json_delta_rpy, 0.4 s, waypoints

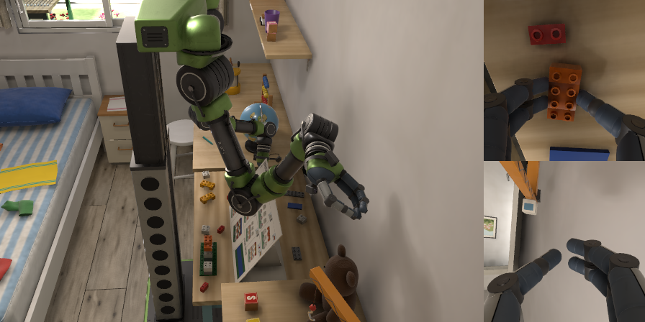R 384 -635 678, 41 -86 -30, 85 48 -20, 6, tips 0 -12 146, 12 11 147, -12 11 147. L 334 274 23, 0 1 -100, -24 -97 -1, 25, tips 0 20 143, 12 -22 146, -12 -23 146. Base. Camera 73 -1266 1305, 9 79 -61, 100 -9 2

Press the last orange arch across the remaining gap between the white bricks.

{"right": {"position": {"x": 0.1, "y": -0.1, "z": -0.1}, "thumb": {"thumb_x": 0.0, "thumb_y": 0.1, "thumb_z": 0.0}, "index": {"index_x": 0.0, "index_y": -0.2, "index_z": 0.1}, "middle": {"middle_x": 0.0, "middle_y": 0.2, "middle_z": -0.1}}, "left": {"position": {"x": -14.2, "y": -11.8, "z": 35.5}, "rotation": {"roll": 0.0, "pitch": 0.1, "yaw": -7.1}, "grip": 0.08, "thumb": {"thumb_x": 0.0, "thumb_y": -23.6, "thumb_z": -11.3}, "index": {"index_x": 0.0, "index_y": 21.2, "index_z": -7.7}, "middle": {"middle_x": 0.0, "middle_y": 21.5, "middle_z": -8.0}}}
